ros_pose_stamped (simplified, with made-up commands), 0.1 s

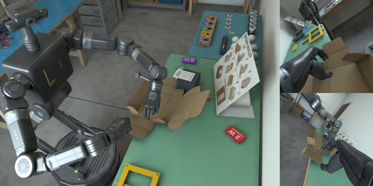R 508 -152 948, 7 41 -91, 17 89 41, 46, tips 15 16 124, 24 77 126, 6 77 125, -10 40 66, -22 39 60. L 560 42 873, -10 -1 -100, -6 100 0, 45, tips 15 -16 125, 24 -77 125, 6 -77 126, -10 -40 66, -21 -39 60. Base. Camera 873 -703 1825, -30 64 -70, 94 34 -9
right_pose: {position: {x: 0.5081, y: -0.1516, z: 0.9485}, orientation: {x: 0.093, y: 0.973, z: 0.211, w: 0.018}}
right_gripper: {position: 0.0456}
right_thumb: {thumb_x: 0.0150, thumb_y: 0.0165, thumb_z: 0.1245}
right_index: {index_x: 0.0241, index_y: 0.0771, index_z: 0.1258}
right_middle: {middle_x: 0.0064, middle_y: 0.0770, middle_z: 0.1251}
right_ring: {ring_x: -0.0099, ring_y: 0.0402, ring_z: 0.0661}
right_little: {little_x: -0.0215, little_y: 0.0388, little_z: 0.0598}
left_pose: {position: {x: 0.5604, y: 0.0418, z: 0.8729}, orientation: {x: 0.029, y: -0.998, z: 0.001, w: 0.048}}
left_gripper: {position: 0.0454}
left_thumb: {thumb_x: 0.0151, thumb_y: -0.0163, thumb_z: 0.1245}
left_index: {index_x: 0.0236, index_y: -0.0767, index_z: 0.1254}
left_middle: {middle_x: 0.0061, middle_y: -0.0768, middle_z: 0.1256}
left_ring: {ring_x: -0.0099, ring_y: -0.0401, ring_z: 0.0664}
left_little: {little_x: -0.0210, little_y: -0.0388, little_z: 0.0597}
base: {forward: 0.0000, left: 0.0000, turn_left: 0.000}

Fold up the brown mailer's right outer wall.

right_pose: {position: {x: 0.5051, y: -0.1466, z: 0.9432}, orientation: {x: 0.099, y: 0.971, z: 0.218, w: 0.020}}
right_gripper: {position: 0.0452}
right_thumb: {thumb_x: 0.0144, thumb_y: 0.0166, thumb_z: 0.1244}
right_index: {index_x: 0.0241, index_y: 0.0770, index_z: 0.1258}
right_middle: {middle_x: 0.0063, middle_y: 0.0768, middle_z: 0.1250}
right_ring: {ring_x: -0.0099, ring_y: 0.0402, ring_z: 0.0653}
right_little: {little_x: -0.0214, little_y: 0.0389, little_z: 0.0598}
left_pose: {position: {x: 0.5537, y: 0.0443, z: 0.8796}, orientation: {x: 0.029, y: -0.998, z: 0.002, w: 0.048}}
left_gripper: {position: 0.0453}
left_thumb: {thumb_x: 0.0153, thumb_y: -0.0157, thumb_z: 0.1247}
left_index: {index_x: 0.0236, index_y: -0.0769, index_z: 0.1255}
left_middle: {middle_x: 0.0061, middle_y: -0.0773, middle_z: 0.1254}
left_ring: {ring_x: -0.0100, ring_y: -0.0402, ring_z: 0.0659}
left_little: {little_x: -0.0207, little_y: -0.0386, little_z: 0.0597}
base: {forward: 0.0001, left: 0.0000, turn_left: 0.000}
